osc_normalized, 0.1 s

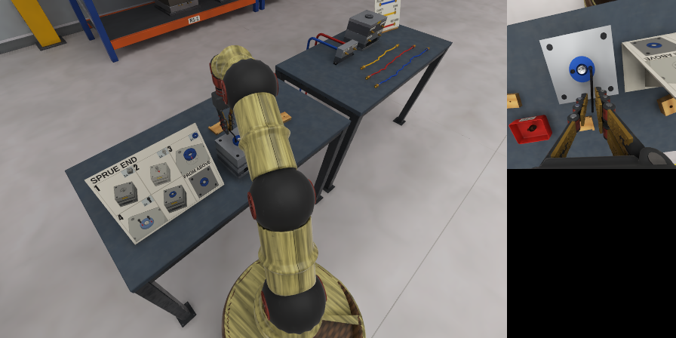R 638 -396 185, 0 0 -100, 25 97 0, 16. Camera 29 130 909, 41 -46 -79, -75 -66 0

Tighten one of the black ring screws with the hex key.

[0.005, 0.005, -0.006, 0.000, 0.000, 0.000, 1.00]
